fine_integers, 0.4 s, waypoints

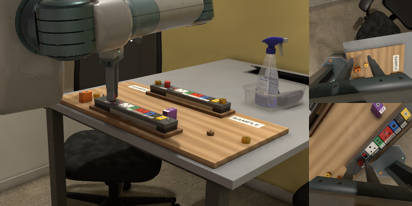R 443 190 77, 0 0 -100, -75 -66 0, 34. L 450 460 165, 0 0 -100, 99 11 0, 56. Camera -299 -988 497, 59 75 -30, 79 -61 2
44260,19034,7685,28640,-12908,18,3399,45050,45986,16476,-20915,-23407,-2,5564

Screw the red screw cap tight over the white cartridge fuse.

44229,18969,7687,30999,-5021,-7,1599,45058,45984,16469,-20919,-23409,2,5564
